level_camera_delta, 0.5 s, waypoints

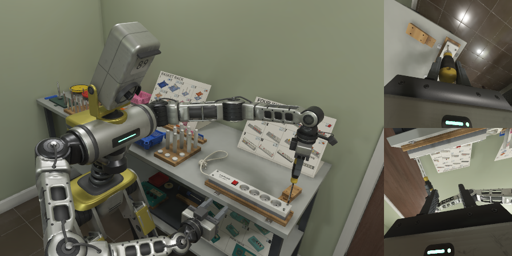R 119 648 721, 62 0 79, -78 1 62, 50. L 414 571 844, 0 100 0, -40 0 -92, 33. Base. Camera 793, 2 45 89, 100 -5 0

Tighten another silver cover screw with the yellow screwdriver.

R500500500500500500500 L499501501500378500490 B500500500
